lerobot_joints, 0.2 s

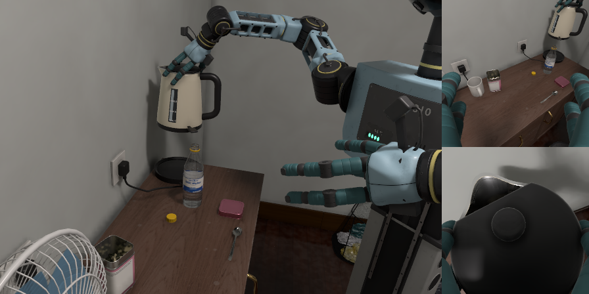R joints 62 130 -57 112 -97 72 -34, 284 -671 386, 25 -51 -82, -91 -42 -2, 112, tips 19 -67 130, 19 70 128, -19 66 131, -19 -63 132. L joints 49 45 -23 108 -70 72 -123, 481 87 450, 15 -92 -36, -99 -17 1, 112, tips 19 66 131, 19 -66 131, -19 -66 131, -19 66 131. Torso joints 766. Camera 864 367 679, -54 -73 -42, -82 56 8
{"right_j1.pos": 62.1, "right_j2.pos": 130.4, "right_j3.pos": -57.1, "right_j4.pos": 111.7, "right_j5.pos": -97.5, "right_j6.pos": 71.6, "right_j7.pos": -33.7, "right_grip.pos": 100, "right_thumb_x.pos": 18.7, "right_thumb_y.pos": -66.6, "right_thumb_z.pos": 129.9, "right_index_x.pos": 18.6, "right_index_y.pos": 70.5, "right_index_z.pos": 127.9, "right_middle_x.pos": -18.6, "right_middle_y.pos": 65.9, "right_middle_z.pos": 130.6, "right_ring_x.pos": -18.6, "right_ring_y.pos": -63.0, "right_ring_z.pos": 131.8, "left_j1.pos": 49.2, "left_j2.pos": 45.2, "left_j3.pos": -22.8, "left_j4.pos": 108.0, "left_j5.pos": -69.6, "left_j6.pos": 71.9, "left_j7.pos": -122.6, "left_grip.pos": 100, "left_thumb_x.pos": 18.6, "left_thumb_y.pos": 66.1, "left_thumb_z.pos": 131.0, "left_index_x.pos": 18.6, "left_index_y.pos": -66.2, "left_index_z.pos": 131.0, "left_middle_x.pos": -18.6, "left_middle_y.pos": -66.2, "left_middle_z.pos": 131.0, "left_ring_x.pos": -18.6, "left_ring_y.pos": 66.2, "left_ring_z.pos": 131.0, "t1.pos": 765.6}

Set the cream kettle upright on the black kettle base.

{"right_j1.pos": 61.2, "right_j2.pos": 130.4, "right_j3.pos": -68.1, "right_j4.pos": 113.0, "right_j5.pos": -104.6, "right_j6.pos": 62.7, "right_j7.pos": -27.8, "right_grip.pos": 95, "right_thumb_x.pos": 18.6, "right_thumb_y.pos": -41.9, "right_thumb_z.pos": 135.5, "right_index_x.pos": 18.6, "right_index_y.pos": 32.4, "right_index_z.pos": 134.9, "right_middle_x.pos": -18.6, "right_middle_y.pos": 21.9, "right_middle_z.pos": 134.7, "right_ring_x.pos": -18.6, "right_ring_y.pos": -20.3, "right_ring_z.pos": 135.2, "left_j1.pos": 48.9, "left_j2.pos": 45.4, "left_j3.pos": -22.5, "left_j4.pos": 108.1, "left_j5.pos": -69.4, "left_j6.pos": 71.9, "left_j7.pos": -122.8, "left_grip.pos": 100, "left_thumb_x.pos": 18.6, "left_thumb_y.pos": 66.1, "left_thumb_z.pos": 131.0, "left_index_x.pos": 18.6, "left_index_y.pos": -66.2, "left_index_z.pos": 131.0, "left_middle_x.pos": -18.6, "left_middle_y.pos": -66.2, "left_middle_z.pos": 131.0, "left_ring_x.pos": -18.6, "left_ring_y.pos": 66.2, "left_ring_z.pos": 131.0, "t1.pos": 766.1}
